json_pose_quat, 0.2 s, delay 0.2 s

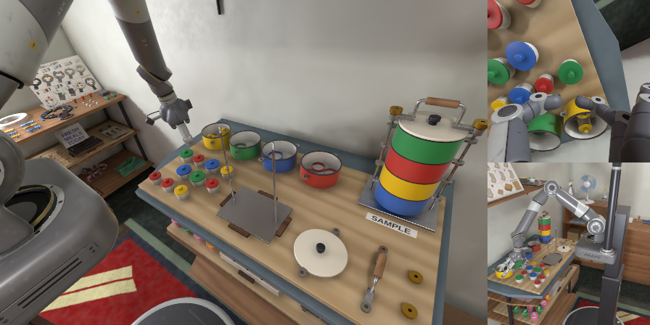R 565 264 111, 14 -3 -99, 49 87 4, 21, tips 0 -24 158, 30 124 158, 0 21 160, -30 124 158. Base. Camera 115 -411 582, 58 52 -62, 60 -79 -11
{"arm": {"position": [0.565, 0.264, 0.111], "rotation": [0.073, 0.252, 0.965, 0.002], "gripper": 0.021, "thumb": [0.000, -0.024, 0.158], "index": [0.030, 0.124, 0.158], "middle": [0.000, 0.021, 0.160], "ring": [-0.030, 0.124, 0.158]}, "base": [0.000, 0.000, 0.000]}

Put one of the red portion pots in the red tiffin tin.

{"arm": {"position": [0.454, 0.274, 0.107], "rotation": [0.020, 0.301, 0.954, -0.002], "thumb": [0.000, -0.023, 0.158]}}
